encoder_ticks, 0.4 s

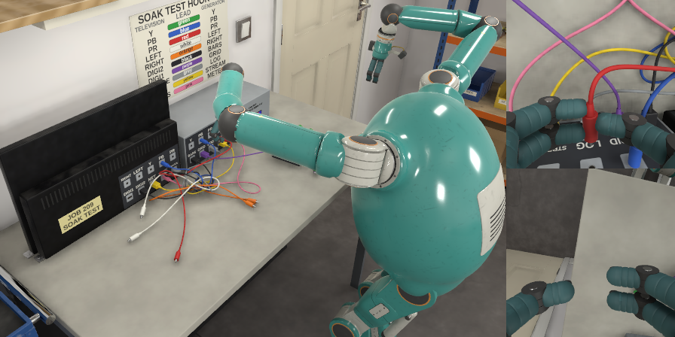R joints 107 119 -76 126 111 -88 -72, 342 -405 1051, 11 2 -99, -25 97 -1, 26, tips 0 -22 130, 12 21 131, -12 21 130. L joints 104 38 -73 69 84 -94 -42, 597 111 934, 6 13 -99, 7 99 14, 5, tips 0 12 128, 12 -10 130, -12 -11 130. Torso joints 443. Base. Camera -336 1112 1785, 51 -64 -57, -78 -63 1
3270,3403,1188,3480,3309,1048,1223,26,0,-22,130,12,21,131,-12,21,130,3229,2486,1213,2831,3009,975,1567,5,0,12,128,12,-10,130,-12,-11,130,443,0,0,2048

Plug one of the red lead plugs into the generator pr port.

3270,3403,1188,3480,3309,1048,1223,26,0,-22,130,12,21,130,-12,21,130,3230,2474,1210,2797,2982,1003,1538,0,0,2,122,12,-1,125,-12,-1,125,443,0,0,2048
